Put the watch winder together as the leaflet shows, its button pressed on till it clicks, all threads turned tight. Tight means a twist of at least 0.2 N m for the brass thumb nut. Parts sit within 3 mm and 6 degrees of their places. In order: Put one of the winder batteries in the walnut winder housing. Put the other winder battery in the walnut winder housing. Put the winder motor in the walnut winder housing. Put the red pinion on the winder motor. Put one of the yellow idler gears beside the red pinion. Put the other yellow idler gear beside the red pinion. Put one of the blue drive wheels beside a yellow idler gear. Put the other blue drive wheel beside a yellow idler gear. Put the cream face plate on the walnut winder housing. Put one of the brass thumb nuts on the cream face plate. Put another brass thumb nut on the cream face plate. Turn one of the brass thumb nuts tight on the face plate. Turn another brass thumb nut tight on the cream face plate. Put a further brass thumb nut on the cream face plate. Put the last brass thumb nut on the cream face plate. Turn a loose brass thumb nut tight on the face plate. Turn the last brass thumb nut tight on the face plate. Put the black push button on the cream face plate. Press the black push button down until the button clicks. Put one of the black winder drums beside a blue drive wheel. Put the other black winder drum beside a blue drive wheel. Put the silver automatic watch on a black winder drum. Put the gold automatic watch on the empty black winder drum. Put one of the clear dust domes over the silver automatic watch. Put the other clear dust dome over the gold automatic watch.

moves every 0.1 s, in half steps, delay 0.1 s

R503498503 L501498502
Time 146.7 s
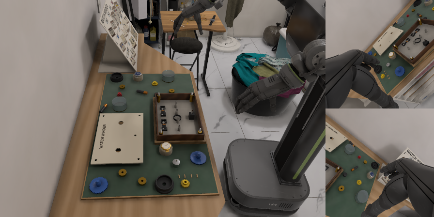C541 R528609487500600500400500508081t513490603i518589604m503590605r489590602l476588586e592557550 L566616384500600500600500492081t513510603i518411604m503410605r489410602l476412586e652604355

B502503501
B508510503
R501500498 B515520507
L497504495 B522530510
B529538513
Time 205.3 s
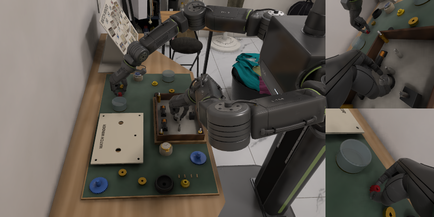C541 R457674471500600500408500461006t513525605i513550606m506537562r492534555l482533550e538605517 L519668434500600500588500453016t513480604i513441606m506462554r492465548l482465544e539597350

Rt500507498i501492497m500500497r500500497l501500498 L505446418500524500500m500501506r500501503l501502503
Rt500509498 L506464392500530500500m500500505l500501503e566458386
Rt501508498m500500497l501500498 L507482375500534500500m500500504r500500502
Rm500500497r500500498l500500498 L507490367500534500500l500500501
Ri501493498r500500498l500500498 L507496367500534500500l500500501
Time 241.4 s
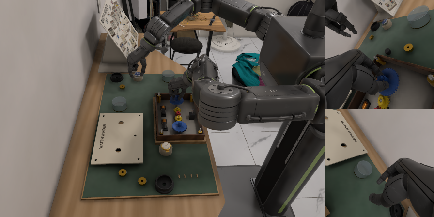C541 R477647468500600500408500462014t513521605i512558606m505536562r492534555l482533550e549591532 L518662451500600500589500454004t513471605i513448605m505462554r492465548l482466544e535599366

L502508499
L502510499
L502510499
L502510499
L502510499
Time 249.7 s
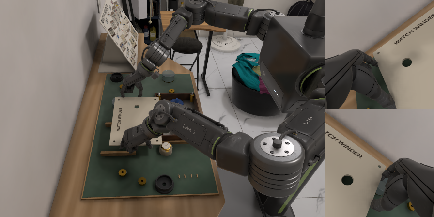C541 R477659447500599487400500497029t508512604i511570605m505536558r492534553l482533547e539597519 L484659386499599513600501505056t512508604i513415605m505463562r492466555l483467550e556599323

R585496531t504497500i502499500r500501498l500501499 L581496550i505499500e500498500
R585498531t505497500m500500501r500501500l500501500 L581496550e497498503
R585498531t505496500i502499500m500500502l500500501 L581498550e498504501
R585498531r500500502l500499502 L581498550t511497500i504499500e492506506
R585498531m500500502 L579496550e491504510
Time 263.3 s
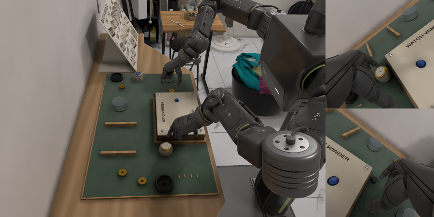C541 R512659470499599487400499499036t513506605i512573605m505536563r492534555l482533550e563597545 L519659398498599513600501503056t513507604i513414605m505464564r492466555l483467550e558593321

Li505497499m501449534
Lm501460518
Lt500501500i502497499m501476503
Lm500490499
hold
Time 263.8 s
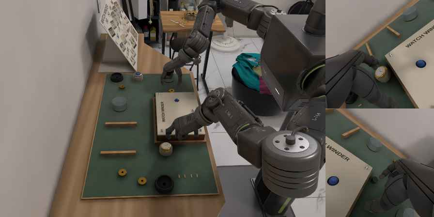C541 R512659470499599487400499499036t513506605i512573605m505536563r492534555l482533550e563597545 L519659398498599513600501503081t513511603i520414605m505415606r492466555l483467550e558593321

hold
Lm500499500
hold
Rt500497500i502504501m499500506
Rt500492500i504509501m499506523
Rt500487499i505511500m499528538
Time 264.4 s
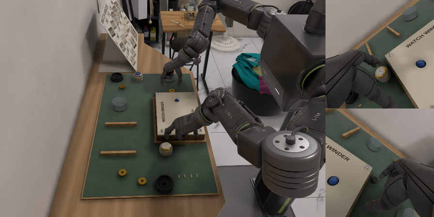C541 R512659470499599487400499499042t513503605i514578606m504536571r492534555l482533550e563597545 L519659398498599513600501503081t513510603i520413605m505410605r492466555l483467550e558593321

Rt500487498i505510499m501548534
Ri504508498m501540519
Rm500526503
Rt500498500m500513500
hold
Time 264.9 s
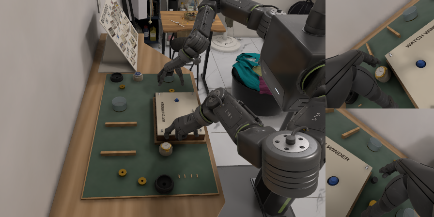C541 R512659470499599487400499499081t513490603i519587605m505584605r492534555l482533550e563597545 L519659398498599513600501503081t513510603i520413605m505410605r492466555l483467550e558593321

hold
hold
R487498502502496501500t500509501i500497500m500496499 L497484495499504502500t500496501i500504500m500505500
R467500507504492501500t500512501i500491500m500490499 L489468487498510501500t500491501i500510500m500511500
R438500513504488501500t500513501i500491500m500488500 L470458466496516501500t500488501i500510500m500512500
R415500519506484502500t500512500i501494499m500487500 L450460444494522500500t500487500i500507499m500512500
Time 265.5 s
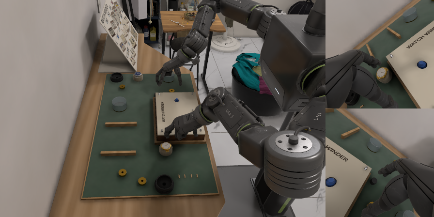C541 R509659471500599488400499497070t513499604i519579607m505583605r492534555l482533550e562596544 L518656396498599513600502500072t513504605i520421607m505418605r492466555l483467550e561591319

R397500524506480502500t500513500i501493499m500487500 L432468424494526500500t500489500i500508499m500512500
R386498527508478502500t500511500i500490500m500488500e467486472 L421480413494530500500t500488500i500511500m500512500
R379498530508476502500t500505500i500490500m500495500e458484465 L416490407493530502500t500494500i500510500m500505500e536490477
R377498529508476502500t500503500i500495500m500495500e454484458 L415500405491530502500t500496500i500505500m500505500
R377502531507476504500t500502500m500498500 L417514405491530504500t500501500i500501500m501500500
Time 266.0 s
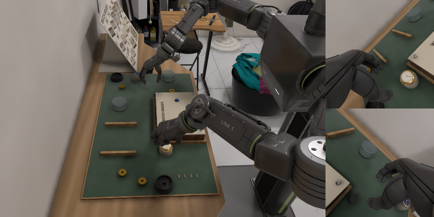C541 R486660476501600493402500481041t513513605i520566606m505567605r492534555l482533550e555594539 L503652380501600508598501480042t513488605i520435605m505433605r492466555l483467550e570588313

R379508530507478504500t501515498i499494499m500492499r500500499l500500499 L422532411491532504500t500491499i500504499m500505499l500500499
R388518528507478504500t500502500i500497500m500499500r500499500l500500501 L436556427491530504500t500499500i500501500m500501500
R399528525507480504500t500498500i500499500l500500501 L452572444493528504500t500494499i500504499m500504499
R428538519507482504500i500502500r500500501l500500501 L472576467493524502500t500501500i500499500m500499500
R455540512505488504500 L487564482495518503500t500501500l500500501e477520514
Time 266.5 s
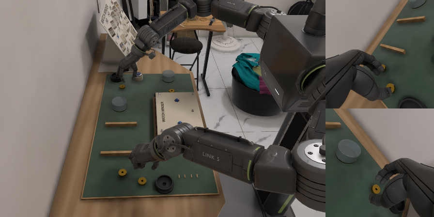C541 R463663482501600498406500466033t513517604i520563605m505563605r492533555l482533550e545597528 L488662364501600502591500459034t513484604i520438605m505437604r492466555l482467550e567592314

R479530507503492503500i500501500 L498540493496510501500e482514511
Lm500500501e490504507
hold
L502500501
hold
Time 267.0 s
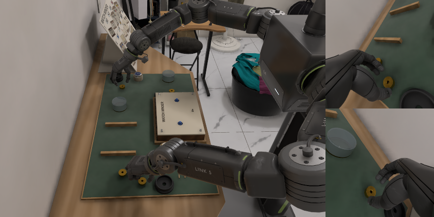C541 R458668484500600500408500461036t513515604i520564605m505564605r492534555l482533550e543600525 L487669363501600500589499454036t513485604i520436605m505436605r492466555l482467550e565594315

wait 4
L501498502
hold
hold
hold
R504506501 L504504501
R503514503 L502512499
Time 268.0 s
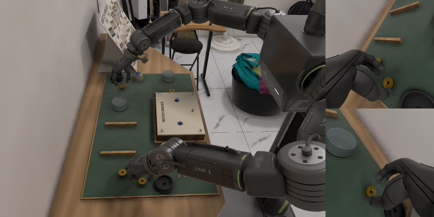C541 R458668484500600500408500461036t513515604i520564605m505564605r492534555l482533550e543600525 L487669363501600500589499454036t513485604i520436605m505436605r492466555l482467550e565594315

R503522503 L502520499
R503528503 L502526499
R502526501 L504524501
R502518501 L504518501
hold
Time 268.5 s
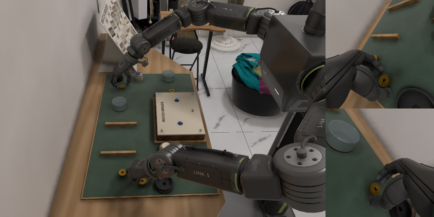C541 R458673484500600500408500461036t513515604i520564605m505564605r492534555l482533550e543603525 L487673363501600500589499454036t513485604i520436605m505436606r492466555l482467550e564596316

R504504501
L502500501
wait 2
R502498499t500503500i500497500m500498500 Lt500497500i500502500m500503499
Rt500505500i500495500m500496500 Lt500495500i500504500m500506499
Ri500495500m500496500 Lm500505500
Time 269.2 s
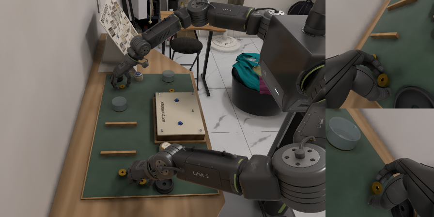C541 R458674484500600500408500461034t513516604i520563605m505563605r492534555l482533550e543604524 L487674363501600500589499454034t513484604i520437605m505438605r492466555l482467550e564596316

Rt500504500i500495500m500496500 Lt500496500i500504500m500504500
Rt500504500i500495500m500496500 Lt500497500i500504500m500504500
Ri500495500m500496500 Lt500497500m500505500
Rt499504500i500495500m500496500 Lt500496500i500504500m500504500
Rt500499500i500499500m500496500 Lt500496500i500504500m500504500
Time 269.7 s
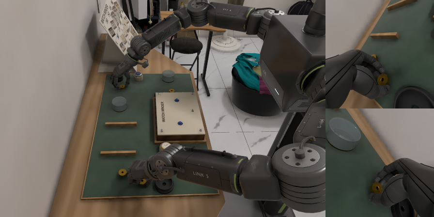C541 R458674484500600500408500461022t513522605i520555606m505556605r492534555l482533550e543604524 L487674363501600500589499454022t513479604i520443605m505445605r492466555l482467550e564596316

Rt500499500m500495500 Lt500501500m500499500
Rt500503499i500497499m500500499 Li500504500
Rt500510498i500495499m500499499r500500498l500500498 Lt500495499i500501500m500503499l500500499
Rt500508498i500496499m500500499 Lt500490498m500505499r500500498l500500498
Rr500500497l501500498 Lt500493499i500499500m500503500
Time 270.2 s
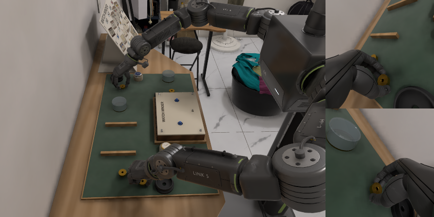C541 R458674484500600500408500461020t512522604i520554605m505555605r492534554l482533549e543604524 L487674363501600500589499454020t513479605i520446605m505446605r492466555l482467550e564596316

Rm500498500l501500498 Li500501499m500503499r500500497l500500498
Rt501505499i499496499r500500498 Ll500500498
Rr500500498l500500498 Lt500494499r500500498
Rt502506499m500498499 Ll500499498
Rr500501498l500501499 Lt501494499r499499499
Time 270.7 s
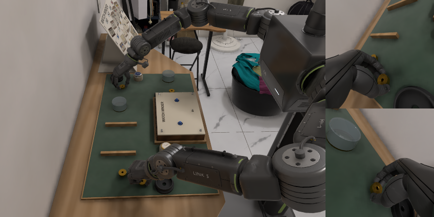C541 R458674484500600500408500461020t512522604i520554605m505555605r492534551l482533547e543604524 L487674363501600500589499454019t513478605i520446605m506446605r492466551l482467547e564596316

Rl500501499 Li499502500m500504499r499499499
R502486501500496500500 L502488501500502500500t501493499r500499499l500500499
R504464499500490500500i499495499e499482502 L503468503500506500500r500499499
R512438495500480500500t500507499l500500499 L512440510500512500500t500493498
R527416487500468500500r499501499 L527414522500522500500m499505498
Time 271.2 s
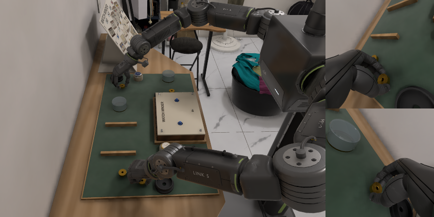C541 R458671484500600500409500458019t513522604i520554606m505554605r492535550l482534545e543601525 L487671363501600500588499452019t514477605i520446605m506445606r492465550l482466545e565594315

R549410475500458500500 L548408543500528500500r500500499
R569422462500452500500t501508498m500498499 L570418566502534501500t500493498i500503499l500499499e527468485
R587442450500450500500r500500499l500501499 L590442584500536500500e519474491
R597464445498450499500 L602466594500538500500e512482495
R602482442499448498500 L607486599501536498500r500499499e505490497
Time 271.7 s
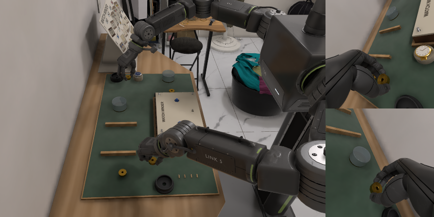C541 R470656477499600501426500433019t512523604i520554606m505555605r491535549l482534544e549596533 L499656374500600500576500435019t514477604i520446605m505446605r492465549l481465544e571589312

R605492441499448498500 L609494600501536498500e494492505
R607498439501448498500 L610498601501538498500e487492509
R607504439500450500500 L610500601502538499500e476494518
R597512445500454500500 L609504600502538499500
R582522455499460498500 L605506597502536499500
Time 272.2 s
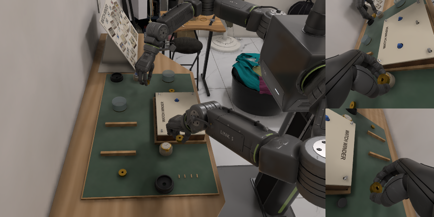C541 R491655464499600500455500411019t512523604i520554606m505555605r491535548l482535544e553596537 L521654394500600499556500417019t514477604i520446605m505446605r492464548l481465544e568587314

R558522467499470498500 L592514585501532498500
R533516480 L572520567501526498500
L550520544500518500500
L527514522502510501500t499493498
R504498499500498500500
